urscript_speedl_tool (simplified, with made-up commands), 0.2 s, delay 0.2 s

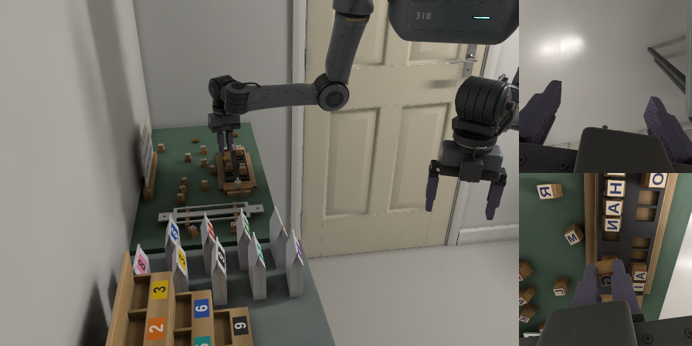R -128 670 1383, -1 100 1, 94 1 34, 17. L 360 482 726, 0 100 0, -95 0 30, 94. Base. Camera 773, -1 48 87, 100 2 0

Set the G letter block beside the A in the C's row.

right: speedl(in_tool([-0.006, 0.057, 0.018, 0.00, 0.02, 0.26]), a=5)
right: rq_move(231)
left: speedl(in_tool([0.000, 0.000, 0.000, 0.00, 0.00, 0.00]), a=5)
left: rq_move(0)
set_base([0.000, 0.000, 0.00])
